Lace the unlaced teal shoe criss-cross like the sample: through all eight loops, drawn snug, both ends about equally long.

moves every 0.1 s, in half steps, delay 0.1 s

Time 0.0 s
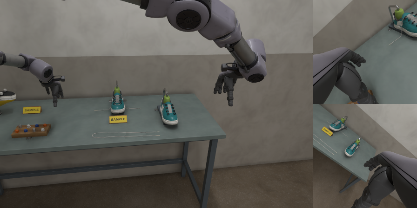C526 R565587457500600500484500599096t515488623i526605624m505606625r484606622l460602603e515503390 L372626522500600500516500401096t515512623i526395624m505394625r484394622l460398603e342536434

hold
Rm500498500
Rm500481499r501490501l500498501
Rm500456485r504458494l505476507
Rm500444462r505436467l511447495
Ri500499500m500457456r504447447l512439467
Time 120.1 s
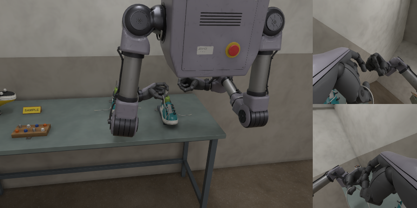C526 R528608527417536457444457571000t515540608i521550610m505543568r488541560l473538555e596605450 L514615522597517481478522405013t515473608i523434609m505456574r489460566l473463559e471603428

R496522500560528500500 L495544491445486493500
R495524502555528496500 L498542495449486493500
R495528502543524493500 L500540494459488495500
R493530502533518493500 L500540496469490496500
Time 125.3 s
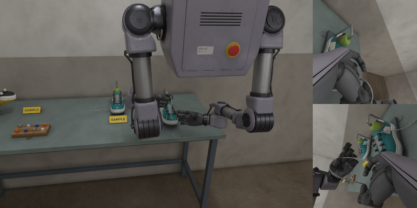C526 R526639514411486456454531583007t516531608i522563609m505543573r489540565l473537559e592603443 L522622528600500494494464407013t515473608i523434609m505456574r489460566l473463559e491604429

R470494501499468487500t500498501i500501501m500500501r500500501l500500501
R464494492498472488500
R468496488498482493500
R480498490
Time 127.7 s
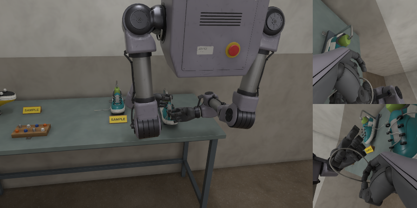C526 R517638511423493437439538570000t516538609i521550610m505544574r489540566l473537559e581604448 L522622528600500494494464407013t515473608i523434609m505456574r489460566l473463559e491604429

Rt500506497i500495496m500500497r500500497l500500498
hold
Rm500500497r500500497l500500497
Rm500500497r500500497
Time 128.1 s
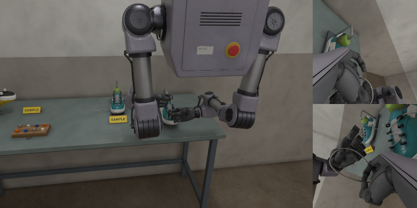C526 R517638511423493437439538570000t516538609i521550610m505544571r489540563l473537558e581604448 L522622528600500494494464407013t515473608i523434609m505456574r489460566l473463559e491604429

Rm500500497r500500497l500500498
Rm500500497l500500498
Rm500500497r500500497l500500498
R506496502506500500500m500500497r500501498l500500498 L493502495
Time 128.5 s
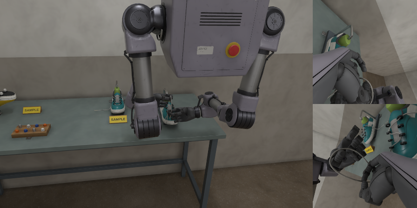C526 R517638511423493437439538570000t516538609i521550610m505544568r489540560l473537555e581604448 L522622528600500494494464407013t515473608i523434609m505456574r489460566l473463559e491604429

R516488504516502502500m500500497r500501498l500501498 L484508487
R519484505525504503500m500501498r500501499 L477510482
R519484505528506505500r500501499 L477512482
R516484508532506506500r500501499l500501499 L477510487
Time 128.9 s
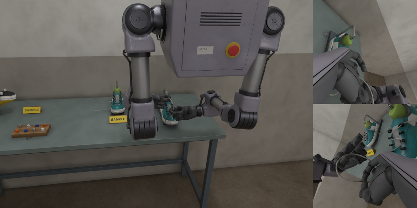C526 R520636512422500438440527575000t516538609i521550610m505544565r488541558l473538553e584604447 L519623526600500494494464407013t515473608i523434609m505456574r489460566l473463559e485604425

R515484510536506506500 L479510487
R513484511537506504500l500501499 L481510488
R513484511540508503500 L483512489
R512484513542508503500 L485512490
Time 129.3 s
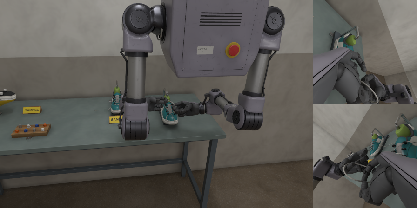C526 R523633514419514443443504582000t516538609i521550610m505545565r488542557l472539552e588604444 L514626523600500494494464407013t515473608i523434609m505456574r489460566l473463559e479603423

R509484514542508502500 L487510490
R509484516545508500500 L488510491
R506486517545510500500 L490510494
R506486517545510500500 L491512494
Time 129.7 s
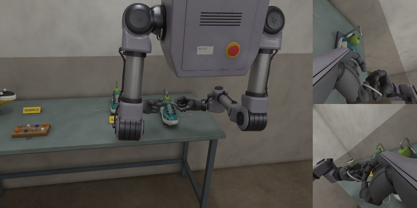C526 R525630518416530456448476582000t516538609i521550610m505545565r488542557l472540552e591603443 L511628521600500494494464407013t515473608i523434609m505456574r489460566l473463559e475602422

R504486517544510498500 L495510496
R502488518544510498500 L498510495
R500488517544512498500 L500512496
R500488517542512497500 L501512496
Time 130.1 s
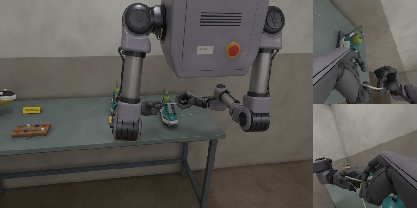C526 R526628523413542474454451574000t516538609i521550610m505545565r488542557l472540552e592603441 L510630520600500494494464407013t515473608i523434609m505456574r489460566l473463559e474602421

R500488515541512495500 L503510499
R499488514538510496500 L504510500
R497490512535510494500 L506510500
R497490512532510495500 L509510499
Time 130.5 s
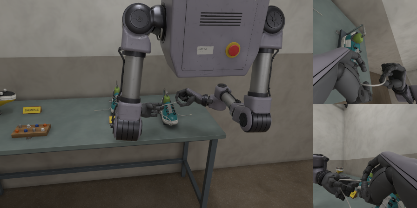C526 R526625527414550495457432560000t516538609i521550610m505545565r488542557l472540552e591602439 L511632520600500494494464407013t515473608i523434609m505456574r489460566l473463559e475602422

R497490507530510495500 L509510499
R498492506526508495500 L510512502
R497492503521508495500 L510510502
R497494501516506498500 L507506503
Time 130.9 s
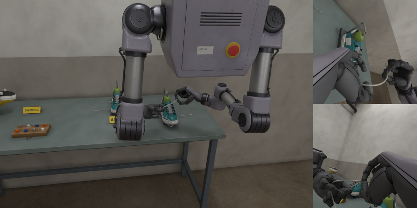C526 R525624529416553511458423548000t516538609i521550610m505545565r488542557l472540552e589601436 L513635520600500494494464407013t515473608i523434609m505456574r489460566l473463559e478603423

R498498499507502498500
R500500500 L500502500
L500500500
hold
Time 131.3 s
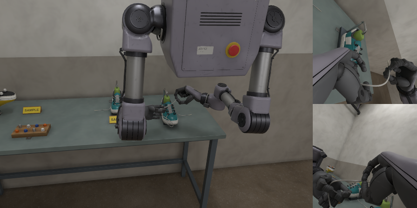C526 R525623529417553516458421544000t516538609i521550610m505545565r488542557l472540552e588601436 L514635520600500494494464407013t515473608i523434609m505456574r489460566l473463559e478603423

Lt500501500i500499500
L501500496t500504500i500496500
L501498492t501508501i501493501
L503498488t501510500i501491500
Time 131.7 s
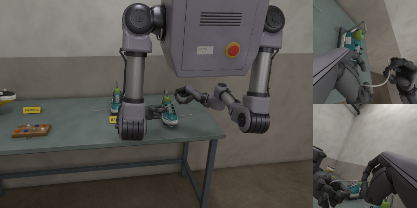C526 R525623529417553515458421544000t516538609i521550610m505545565r488542557l472540552e588601436 L514635519600500494494464407018t515477608i523431609m505456574r489460566l473463559e478603422

L503498486t500507500
L505498487
L505498487
L504498489
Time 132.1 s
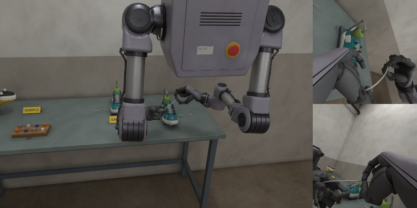C526 R525623529417553515458421544000t516538609i521550610m505545565r488542557l472540552e588601436 L515635517600500494494464407028t515483608i524424609m505456574r489460566l473463559e479602419

L504498489
L504498491
hold
hold
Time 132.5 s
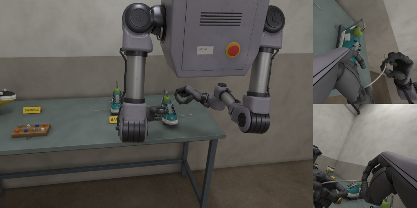C526 R525623529417553515458421544000t516538609i521550610m505545565r488542557l472540552e588601436 L516634515600500494494464407028t515483608i524424609m505456574r489460566l473463559e480601418

hold
hold
hold
hold
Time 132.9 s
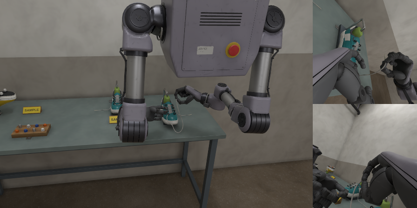C526 R525623529417553515458421544000t516538609i521550610m505545565r488542557l472540552e588601436 L515634515600500494494464407028t515483608i524424609m505456574r489460566l473463559e480601418

hold
hold
hold
hold
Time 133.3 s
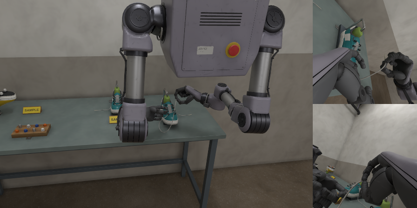C526 R525623529417553515458421544000t516538609i521550610m505545565r488542557l472540552e588601436 L515634515600500494494464407028t515483608i524424609m505456574r489460566l473463559e480601418

hold
hold
hold
hold
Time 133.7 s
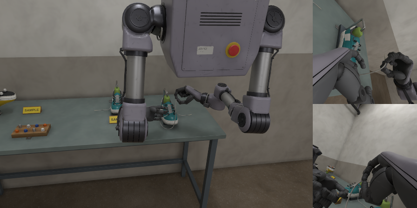C526 R525623529417553515458421544000t516538609i521550610m505545565r488542557l472540552e588601436 L515634515600500494494464407028t515483608i524424609m505456574r489460566l473463559e480601418

hold
hold
hold
hold
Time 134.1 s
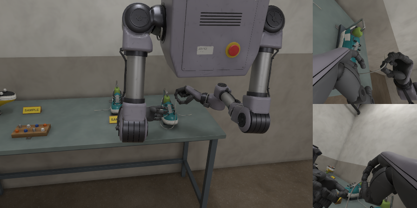C526 R525623529417553515458421544000t516538609i521550610m505545565r488542557l472540552e588601436 L515634515600500494494464407028t515483608i524424609m505456574r489460566l473463559e480601418

hold
hold
hold
hold
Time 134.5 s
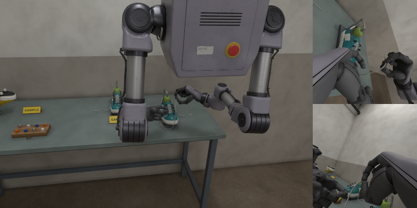C526 R525623529417553515458421544000t516538609i521550610m505545565r488542557l472540552e588601436 L515634515600500494494464407028t515483608i524424609m505456574r489460566l473463559e480601418

hold
hold
hold
hold
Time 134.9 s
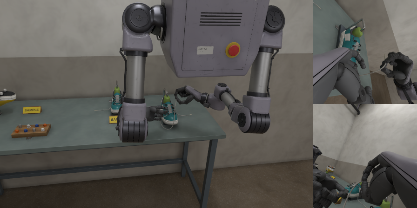C526 R525623529417553515458421544000t516538609i521550610m505545565r488542557l472540552e588601436 L515634515600500494494464407028t515483608i524424609m505456574r489460566l473463559e480601418

hold
hold
hold
hold
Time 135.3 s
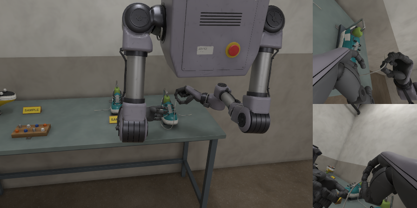C526 R525623529417553515458421544000t516538609i521550610m505545565r488542557l472540552e588601436 L515634515600500494494464407028t515483608i524424609m505456574r489460566l473463559e480601418

hold
L509500514497510501500t500498500
L519502529496520500500t500494500i500504500
L524502537496524500500t500491500i499507500
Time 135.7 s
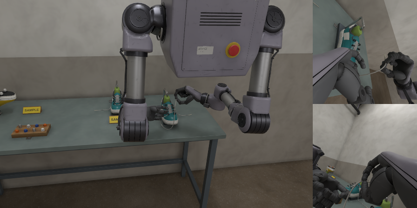C526 R525623529417553515458421545000t516538609i521550610m505545565r488542557l472540552e588601436 L517635517599500487488463408026t515482608i524425609m505456574r489460566l473463559e481603423

L525502534495524502500t500489500i499510500
L529502520497518503500t500497500i500500501
L531502508499510502500i500500499m500500498r500500498l500500499
L526502499t500505500i500502500m500501500r500500501l500500501
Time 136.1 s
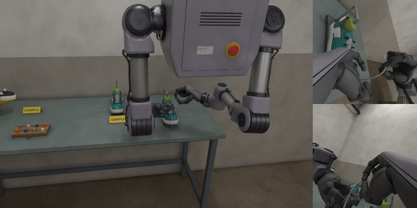C526 R525623529417553516458421544000t516538609i521550610m505545565r488542557l472540552e588601436 L523635522597501474476461411017t515474608i523430610m505456574r489460566l473463559e487605434

L519500497500502500500t501500500i499505500r500500501
L510498497t500497500m500500501r500500501l500500501
L505500498i500504500
L503500499t500497500
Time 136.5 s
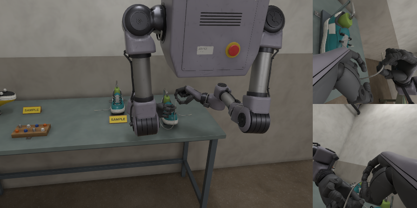C526 R525623529417553515458421544000t516538609i521550610m505545565r488542557l472540552e588601436 L526635521596501473476461411013t516473609i523435610m505457574r489460566l473463560e490605434

Lt500498500
Lt500502500
Lt500500499i500503499m500500498r500500498l500500498
Lt500499500i500502500m500501500r500500499l500500499
Lt500495500i500504500m500500501r500500501
Li500504501m500500501r500500501l500500501
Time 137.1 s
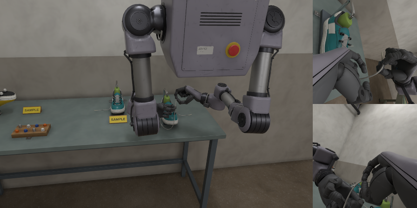C526 R525623529417553515458421544000t516538609i521550610m505545565r488542557l472540552e588601436 L526635521596501473476461411009t516472608i522439609m505457574r489460565l473463559e490605434

Lt500495500i500504500
Li500505500
Lt500497500i500505500
Lt500497500i500505500
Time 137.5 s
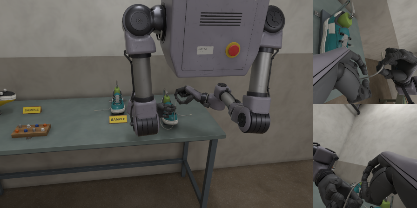C526 R525623529417553515458421544000t516538609i521550610m505545565r488542557l472540552e588601436 L526635521596501473476461411002t516467608i522444609m505457574r489460566l473463560e490605434

Lt500496500i500505500
Lt500496500
Lt500496500
Lt500496500i500503500
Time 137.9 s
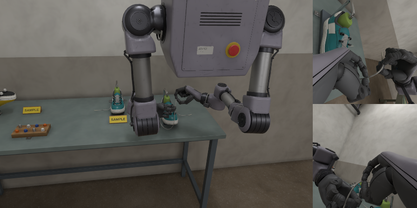C526 R525623529417553515458421544000t516538609i521550610m505545565r488542557l472540552e588601436 L526635521596501473476461411000t516463609i521449610m505457574r489460566l473463560e490605434

Lt500495500i500505499
Lt500495499
Lt500498498i500502498
Lt501495497i500505496m500500498r500500499l500500499
L500502500496500499500t501494496i500506495m500500497r500500497l500500497
R501508503503496493500 L502506494475500497500m500500497
R502516505503492486500 L506510490454498492500m500500497r500500497
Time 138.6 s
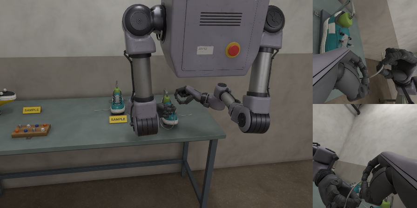C526 R525623529417553515457421544000t516538609i521550610m505545565r488542557l472540552e588601436 L526635521596499473475458413000t515461609i521450610m505457572r489460564l473463558e490605435

R502520505504492484500 L509512488443496493500m500500497r500500497l500500498
R503520503504492484500 L508512486445496493500m500500497l500500498
R501522503505492483500 L506512485444496495500m500500497r500500497l500500498
R502522505504492484500 L507510488446496496500m500500497r500500497l500500498
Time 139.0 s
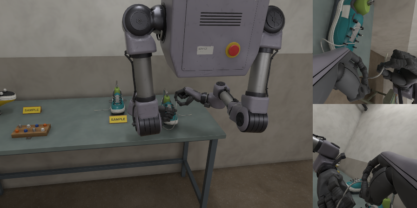C526 R526628530423562512446425539000t516538609i521550610m505545565r488542557l472540552e587602439 L528637518597484479474428435000t515461609i521450610m505456569r489460561l473463555e493605434

R503522503503492486500 L508510490449496497500m500500497l500499498
R503524503503494486500 L507510492451496498500r500499498
R501526503503494486500 L506512491453496499500m500499498
R499524504503494486500 L505512493457496500500r500498499l500499499
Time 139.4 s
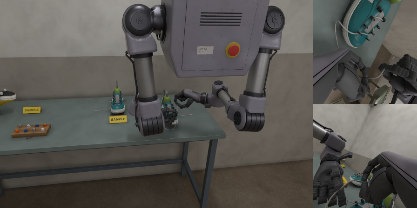C526 R526633531429570510437430534000t516538609i521550610m505545565r488542557l472540552e586603442 L529639517597476490474410465000t515461609i521450610m505456565r488459558l473462553e495604435

R501526503503494486500 L506514496457496500500
R501526503503494488500 L505514498461496500500l500499499
R501528503504494491500 L505516498463496502500
R501530503504494491500 L505516498464496503500
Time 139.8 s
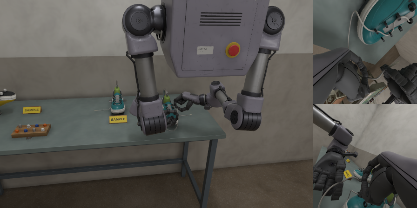C526 R527639531435576509429436529000t516538609i521550610m505545565r488542557l472540552e584603445 L530642516597475501475403493000t515461609i521450610m505455564r488458557l472461552e497604437

R501532503502496490500 L504518500467496502500
R499530502502496490500 L504520500469496503500
R499530502504496491500 L503522499471496504500
R502532501503496493500 L504524500473496504500
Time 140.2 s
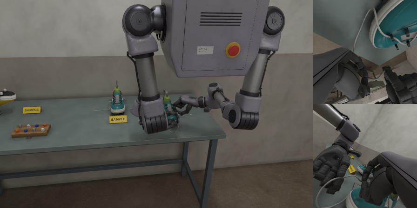C526 R527646532440580508424440525000t516538609i521550610m505545565r488542557l472540552e583604447 L531646516597478510477404516000t515461609i521450610m505455564r488458557l472461552e498604439

R502534501501496492500 L502526501475496503500
R501532503501496492500 L502526501478498502500
R499520502 L500516500487498501500
hold
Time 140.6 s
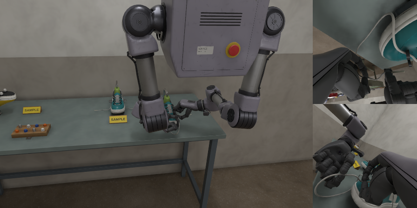C526 R527653532444583508420444522000t516538609i521550610m505545565r488542557l472540552e582604450 L532652516597482516478408532000t515461609i521450610m505455564r488458557l472461552e498605442

hold
hold
hold
hold
R499500504494502500500 L499502502
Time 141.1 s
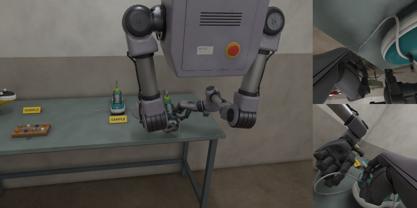C526 R527653532444583508420444522000t516538609i521550610m505545565r488542557l472540552e582604449 L532652516597482516478408533000t515461609i521450610m505455564r488458557l472461552e498605442

R499502508486504499500 L498502506
R498502510481504499500 L497502507
R497500507483504500500 L499502508
R497500507 L499500508
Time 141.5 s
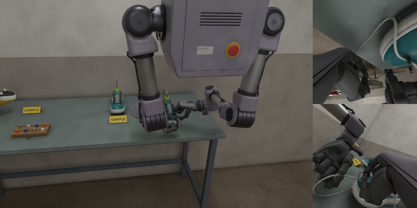C526 R527653533445583500420447530000t516538609i521550610m505545565r488542557l472540552e582604452 L531652518597482516478408533000t515461609i521450610m505455564r488458557l472461552e497605443

R499502508 L499500508
R498500510501500498500 L499500508
R498500510503500497500 L498500510
R498498510505500498500 L498500510
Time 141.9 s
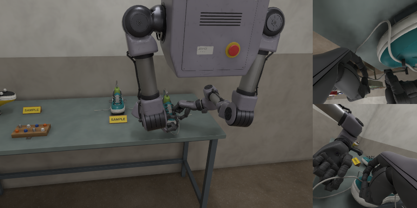C526 R527654535446584499420449532000t516538609i521550610m505545565r488542557l472540552e581605454 L531652519597482516478408533000t515461609i521450610m505455564r488458557l472461552e497605445

R499498508505500498500 L498500510
R502498507509498499500 L501500509
R500500506513498499500 L500500506
R500500506517498500500 L500500506
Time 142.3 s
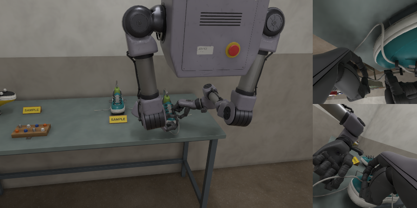C526 R527653537447584503419448528000t516538609i521550610m505545565r488542557l472540552e581605454 L531652521597482516478408533000t515461609i521450610m505455564r488458557l472461552e496605447

R498500506516498502500 L499500508
R499500508514500501500 L498500510
R499500508511500500500 L498498510
hold
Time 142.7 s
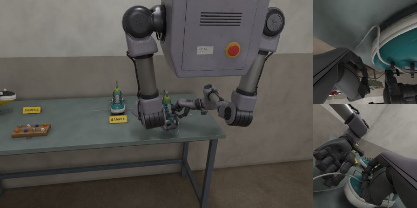C526 R526653539446583513419445521000t516538609i521550610m505545565r488542557l472540552e581605454 L531652523597482516478408533000t515461609i521450610m505455564r488458557l472461552e496605448

R499500502502500501500
hold
hold
hold
Rt500502498i500499498m500499502r500499502l500499502
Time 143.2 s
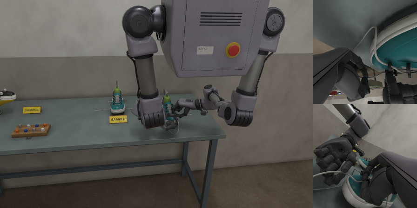C526 R526653539446583514420444520000t516538609i521550610m505545565r488542557l472540552e581605454 L531652523597482516478408533000t515461609i521450610m505455564r488458557l472461552e496605448

Rt500497499i501507499m500499506r500499505l500499505
Rt499493500i501512500m500500506r500498508l500500506
Rt499492500i501512500m500500506l500499505
Ri501507500m500500505r500499504l500499503
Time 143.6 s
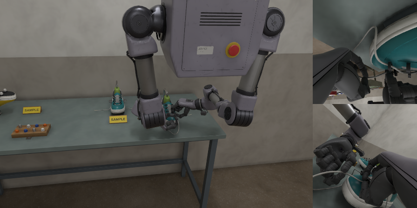C526 R526653539446583514420444520002t516534608i522558609m505544570r489540563l473539557e581605454 L531652523597482516478408533000t515461609i521450610m505455564r488458557l472461552e496605448

Ri500502500l500499502
hold
hold
R503496499
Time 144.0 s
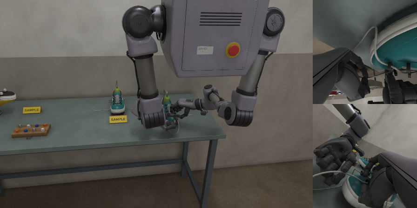C526 R526653539446583514420444520008t515530608i522562609m505544574r489540566l473538559e581605454 L531652523597482516478408533000t515461609i521450610m505455564r488458557l472461552e496605448

R507490498
R513484501501496503500
R517480507500492506500
R514484518500486511500
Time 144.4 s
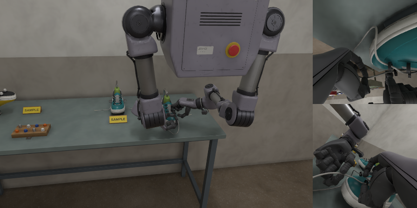C526 R528651539445582513420443519008t515530608i522562609m505544574r489540566l473538560e584605455 L531652523597482516478408533000t515461609i521450610m505455564r488458557l472461552e496605448

R510492530502482518500
R508500535503480520500
R508502533501480520500
R505500521501486513500
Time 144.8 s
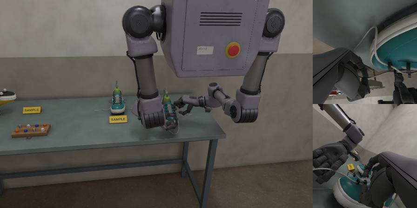C526 R530649545434575506426434508008t515530608i522562609m505544574r489540566l473538560e592606470 L531652523597482516478408533000t515461609i521450610m505455564r488458557l472461552e496605448

hold
hold
hold
hold
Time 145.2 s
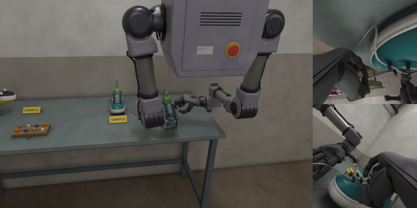C526 R530649547431572503428431505008t515530608i522562609m505544574r489540566l473538560e593606472 L531652523597482516478408533000t515461609i521450610m505455564r488458557l472461552e496605448

hold
R500500500
hold
hold
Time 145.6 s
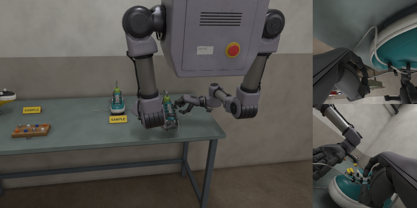C526 R530649547431572503428431505008t515530608i522562609m505544574r489540566l473538560e593606472 L531652523597482516478408533000t515461609i521450610m505455564r488458557l472461552e496605448

R490508492506500496500t501503500i500499500
R481514484511498494500
R477516487t501505499i500497499m500500498r500501498l500500498
R484514496503500499500t500499500i500499500m500499500r500501500l500499500
